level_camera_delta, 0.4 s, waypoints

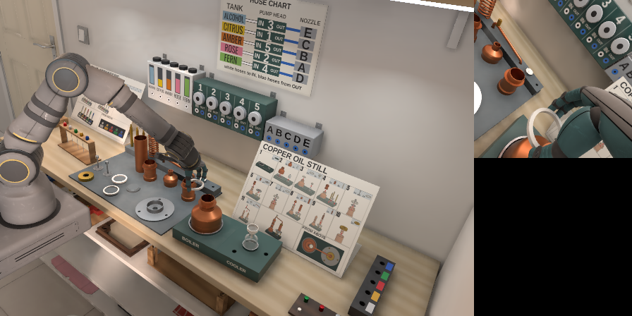R -77 650 963, 0 100 0, 46 0 89, 52, tips 13 7 104, 21 71 106, 5 72 105. Base. Camera 1590, 4 49 87, 100 -9 0

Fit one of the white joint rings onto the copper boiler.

R544511466500516500485t501512499i499493500m500493499 B500500500
